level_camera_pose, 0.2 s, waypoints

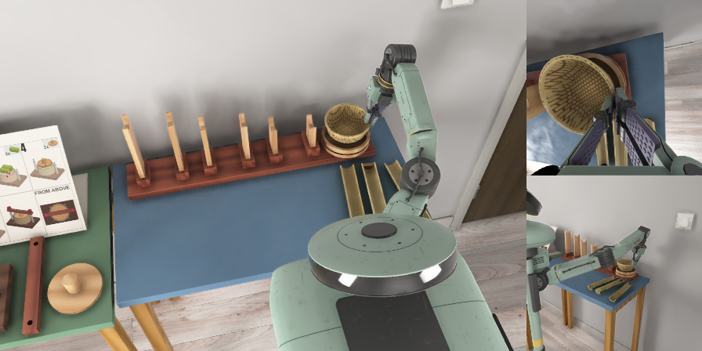R 275 1219 1166, -23 97 -1, 97 23 2, 2. Base. Camera 1341, -4 79 61, 100 5 0
R569805542477597499597523502002 B500500500

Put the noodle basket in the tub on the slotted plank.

R569809542477597499597523502000
